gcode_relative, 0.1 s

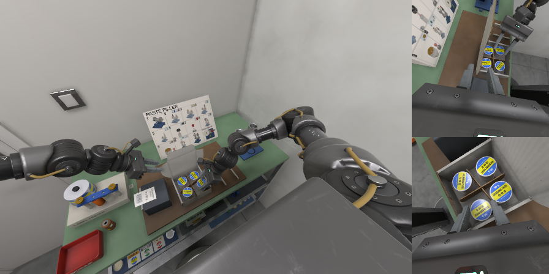R 419 -171 62, 15 52 -84, 96 -28 0, 47. L 511 -6 198, 1 -69 -72, -100 -2 1, 30. Base. Camera 122 -38 710, 62 -33 -71, -47 -88 0

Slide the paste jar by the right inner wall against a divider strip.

T1 G91 G1 X-1.3 Y1.8 Z0.0 A0.0 B0.0 C0.0 S40.0
